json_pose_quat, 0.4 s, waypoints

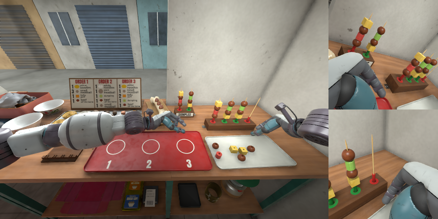R 716 -377 114, 35 36 -87, 72 -69 1, 27, tips 21 25 153, 22 90 154, 8 55 92. L 680 -5 106, -7 -89 -44, -100 6 3, 16, tips 21 -32 153, 23 -83 155, 8 -54 92. Base. Head 10 34. Camera 241 15 507, 82 14 -56, 17 -98 0
{"right": {"position": [0.716, -0.377, 0.114], "rotation": [0.098, -0.888, -0.382, -0.238], "gripper": 0.027, "thumb": [0.021, 0.025, 0.153], "index": [0.022, 0.090, 0.154], "middle": [0.008, 0.055, 0.092]}, "left": {"position": [0.680, -0.005, 0.106], "rotation": [0.392, 0.586, -0.615, 0.353], "gripper": 0.016, "thumb": [0.021, -0.032, 0.153], "index": [0.023, -0.083, 0.155], "middle": [0.008, -0.054, 0.092]}, "base": [0.000, 0.000, 0.000], "head": [0.174, 0.592]}

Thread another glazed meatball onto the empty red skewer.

{"right": {"position": [0.667, -0.380, 0.062], "rotation": [0.129, -0.836, -0.482, -0.227], "thumb": [0.021, 0.026, 0.153], "middle": [0.008, 0.055, 0.093]}, "left": {"thumb": [0.021, -0.033, 0.153], "index": [0.023, -0.082, 0.155]}}
